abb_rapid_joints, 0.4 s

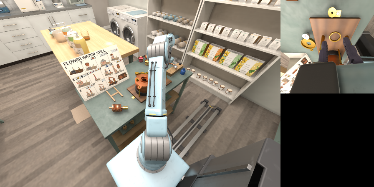R joints 42 53 -24 59 -4 87 -11, 470 -511 132, 3 4 -100, -98 -22 -3, 38. Torso joints 418. Base. Camera 0 134 643, 51 -43 -75, -65 -76 0
MoveAbsJ [41.6,52.6,-23.5,58.5,-3.7,87.4,-11.4], vmax, fine, tool0;
g_MoveTo 38.0;
Set_torso [418.1];
Set_base [0.0,0.0,0.0];

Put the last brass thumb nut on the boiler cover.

MoveAbsJ [44.3,60.0,-21.7,53.1,-3.5,82.5,-16.1], vmax, fine, tool0;
